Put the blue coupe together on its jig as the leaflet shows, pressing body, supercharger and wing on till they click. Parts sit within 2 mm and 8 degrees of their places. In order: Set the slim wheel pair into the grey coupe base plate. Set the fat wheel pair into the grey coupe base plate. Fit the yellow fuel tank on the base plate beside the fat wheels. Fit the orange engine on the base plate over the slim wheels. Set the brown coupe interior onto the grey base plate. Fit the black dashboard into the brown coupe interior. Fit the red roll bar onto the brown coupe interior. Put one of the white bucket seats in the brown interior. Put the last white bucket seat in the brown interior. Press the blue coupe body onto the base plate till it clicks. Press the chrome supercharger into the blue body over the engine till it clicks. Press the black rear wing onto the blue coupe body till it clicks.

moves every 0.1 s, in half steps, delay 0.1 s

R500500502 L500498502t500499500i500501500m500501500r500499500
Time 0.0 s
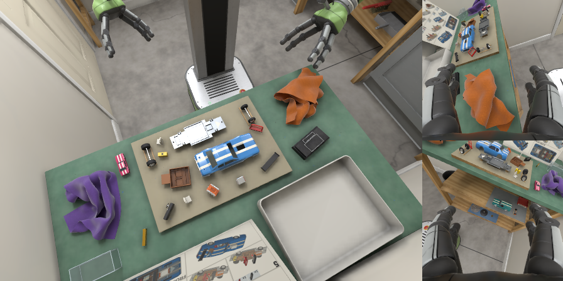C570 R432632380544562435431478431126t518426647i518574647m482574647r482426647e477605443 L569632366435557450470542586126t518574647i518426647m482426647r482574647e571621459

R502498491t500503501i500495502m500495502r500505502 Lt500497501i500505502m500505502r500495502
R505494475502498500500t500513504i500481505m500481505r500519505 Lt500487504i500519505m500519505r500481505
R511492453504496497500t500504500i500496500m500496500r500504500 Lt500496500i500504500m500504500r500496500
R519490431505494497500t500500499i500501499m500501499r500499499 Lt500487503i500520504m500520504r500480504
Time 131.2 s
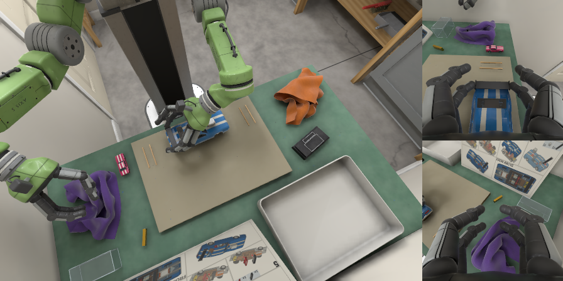C570 R424628252564567461448500415025t518479647i518520646m482521647r482479646e399603350 L467642300423554466459500591077t518547647i518453647m482459647r482541647e497611397

Lm500499500r500502500
Lm500498500r500504500
Lm500497500r500504500
Lm500496500
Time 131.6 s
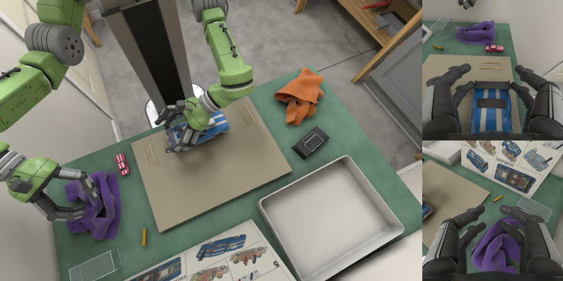C570 R424628252564567461448500415025t518479647i518520646m482521647r482479646e399603350 L467642300423554466459500591077t518547647i518453647m482457646r482544647e497611397

hold
hold
L502486501
L500474504
L494476519
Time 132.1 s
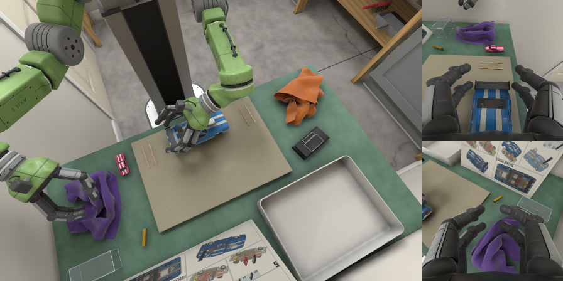C570 R424628252564567461448500415025t518479647i518520646m482521647r482479646e399603350 L467641300423554466459500591077t518547647i518453647m482454647r482546647e497611396

L489486536
L486494548
L486498548
L489506536
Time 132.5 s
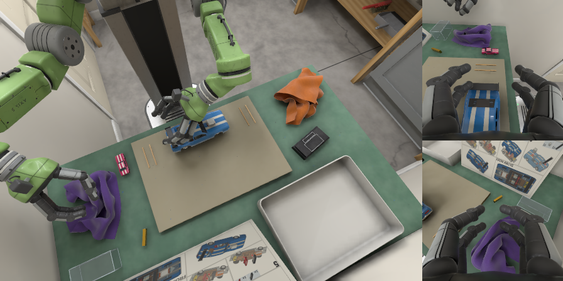C570 R424628252564567461448500415025t518479647i518520646m482521647r482479646e399603350 L465638306423554465459500591077t518547647i518453647m482454647r482546647e496610403

L493510521
L496514509
L498514504
L499514502
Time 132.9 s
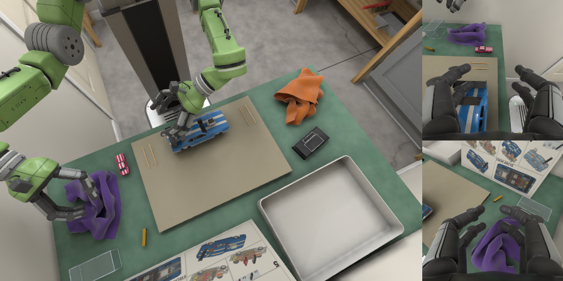C570 R424628252564567461448500415025t518479647i518520646m482521647r482479646e399603350 L463639311423554465459500591077t518547647i518453647m482454646r482546647e494611408

L498516504
L498520504m500498501
L498524504
hold
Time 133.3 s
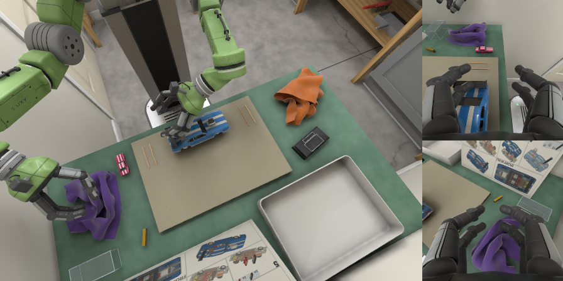C570 R424627253564567461448500415025t518479647i518520646m482521647r482479646e399603350 L463640311423553464459503591077t518547647i518453647m482454646r482546647e494611408

L498520504
L498510504m500497501
L498500504
L501490503
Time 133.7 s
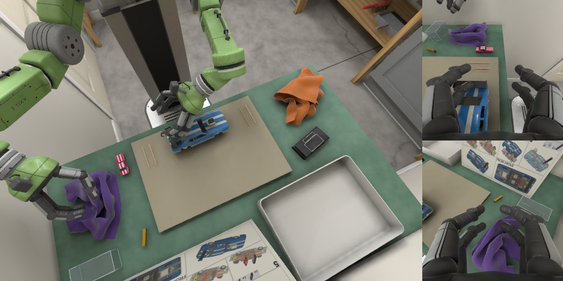C570 R424628253564567461448500415025t518479647i518520646m482521647r482479646e399603350 L463640311424553464459503591077t518547647i518453647m482453646r482546647e494611409

L501482503m500498501
L501484503m500500501
Lm500501500
Lm500502499
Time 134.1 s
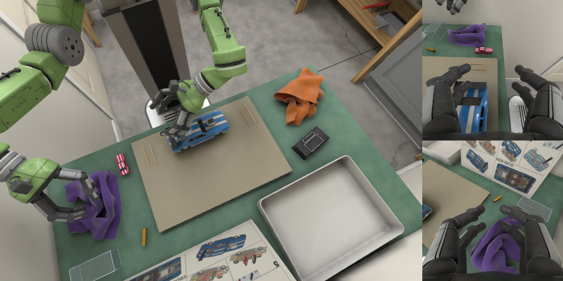C570 R424628252564567461448500415025t518479647i518520646m482521647r482479646e399603350 L463638311423554465459500591077t518547647i518453647m482451647r482546647e494611408

hold
L502496501t500502500i500498500m500499500r500502500
L509484500502498496500
L521472496504496491500t500503500i500497500m500497500r500503500
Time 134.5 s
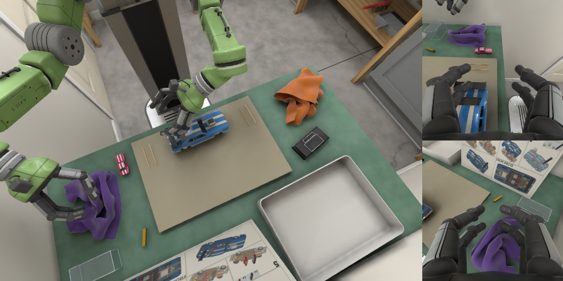C570 R424628252564567461448500415025t518479647i518520646m482521647r482479646e399603350 L463637311423554465459500591078t518547647i518453647m482453646r482547647e494610408

L551474487513490480500t500507500i500493500m500493500r500507500
L579484480521484468500t500502500i500497500m500497500r500503500
L595490476525480463500t500506500i500494500m500494500r500507500e514474452
Re501506498 L601490474525478463500t500505500i500494500m500494500r500506500e518472444
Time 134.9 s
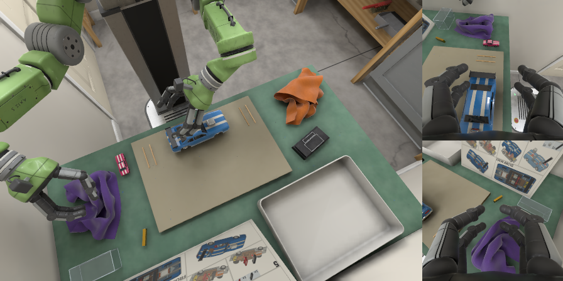C570 R424628252564567461448500415025t518479647i518520646m482521647r482479646e399603350 L474633308434567466453498588089t519553647i518448647m482448647r482552647e496606403

L604490475524476465500e519472445
L605492480522476468500
L605492484520476474500
L605492489516474479500
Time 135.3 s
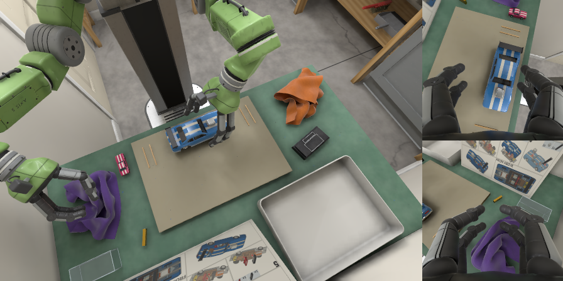C570 R424627252564567461448500415025t518479647i518520646m482521647r482479646e399604350 L497632303459586471438497578099t519558647i518442647m482442647r482558647e500600392

L606492496509474484500
L607492505505472489500
L608494512500472496500
L606494517493472501500
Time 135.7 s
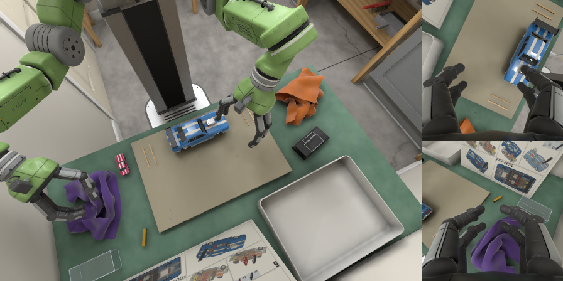C570 R424628252564567461448500415025t518479647i518520646m482521647r482479646e399604350 L520631302474592472424498565099t519558647i518442647m482442647r482558647e506596386

Re501498498 L605494524487470505500e529514515
L605494528484470506500
L603494534479470508500
L601494539473472508500
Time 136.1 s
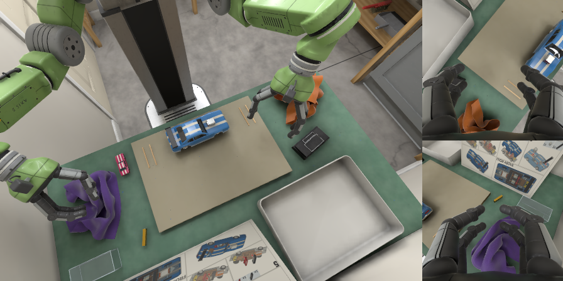C570 R424628252564567461448500415025t518479647i518520646m482521647r482479646e399604350 L544629306478589460412499547099t519558647i518442647m482442647r482558647e512597389

L596496544466472509500
L589496545463472510500
L571496537468478508500
L549498528478484506500
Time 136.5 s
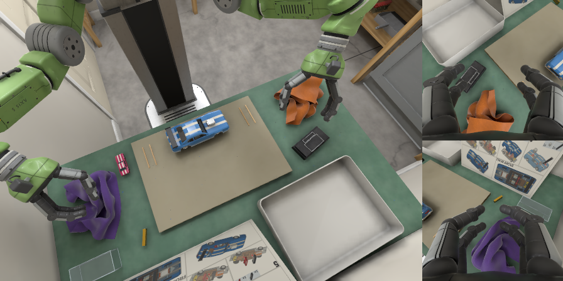C570 R424627252564567461448500415025t518479647i518520646m482521647r482479646e399603350 L567628315483573433403500525099t519558647i518442647m482442647r482558647e516603398

L524498515488492503500
hold
hold
hold
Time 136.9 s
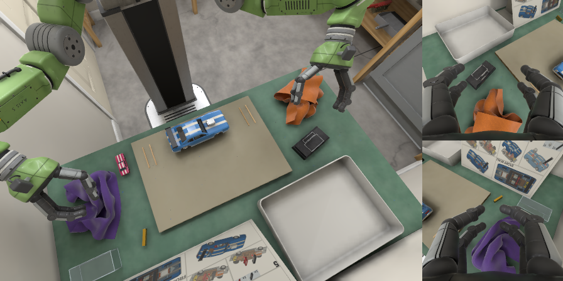C570 R424628252564567461448500415025t518479647i518520646m482521647r482479646e398603350 L572627317485567427402500520099t519558647i518442647m482442647r482558647e516604400

hold
hold
hold
L497500501
hold
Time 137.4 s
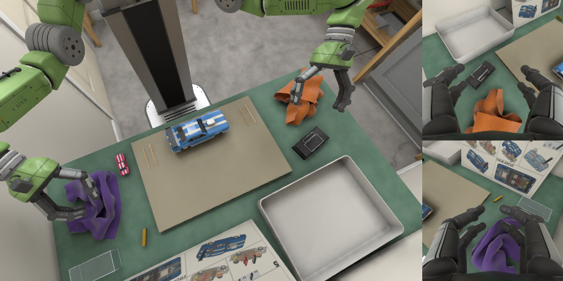C570 R424628252564567461448500415025t518479647i518520646m482521647r482479646e399603350 L572627317485567427402500520099t519558647i518442647m482442647r482558647e516604400

hold
hold
hold
hold
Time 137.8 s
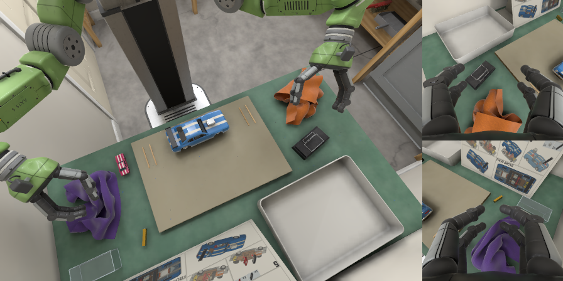C570 R424628252564567461448500415025t518479647i518520646m482521647r482479646e399603350 L571628317485567427402500520099t519558647i518442647m482442647r482558647e516604400

hold
hold
hold
hold
